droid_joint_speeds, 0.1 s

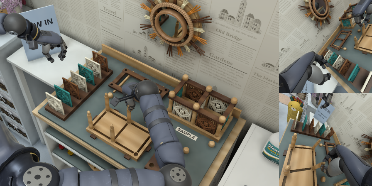R joints 76 41 -81 100 87 -53 -10, 538 -66 936, 0 4 -100, 41 91 3, 2, tips 15 33 124, 16 56 125, 7 45 63, -10 43 56, -22 41 51. L joints 89 75 -84 129 69 -66 43, 469 257 1016, 0 0 -100, -96 26 0, 20, tips 15 -30 124, 24 -64 125, 6 -65 125, -10 -40 66, -21 -39 60. Torso joints 686. Base. Camera -23 -618 1931, 48 43 -76, 68 -74 1

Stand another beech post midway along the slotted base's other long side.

[0.11, 0.19, 0.13, 0.12, 0.20, -0.18, -0.07, 0.94, 0.004, -0.018, 0.001, 0.000, 0.016, 0.001, 0.000, 0.000, 0.000, 0.000, 0.000, 0.000, 0.000, 0.000, 0.000, -0.01, -0.03, -0.01, -0.03, -0.01, 0.00, 0.00, 0.79, 0.000, 0.000, 0.000, 0.000, 0.000, 0.000, 0.000, 0.000, 0.000, 0.000, 0.000, 0.000, 0.000, 0.000, 0.000, 0.001, 0.000, 0.000, 0.00]
